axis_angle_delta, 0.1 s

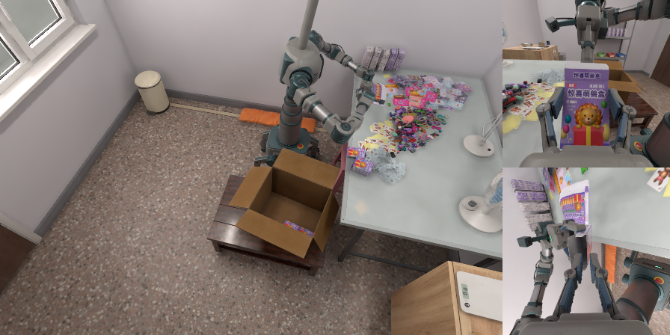R 440 4 892, 7 75 -66, -6 -66 -75, 12. L 446 64 857, -11 -99 0, -99 11 1, 71. Base. Camera 140 -1499 2152, -17 55 -82, 97 25 -3

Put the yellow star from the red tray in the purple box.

right position: 0.0 -0.2 0.1; rotation: 0.32 -0.94 0.09 0.1
left gripper: 6.6
base: 0.0 0.0 0.0
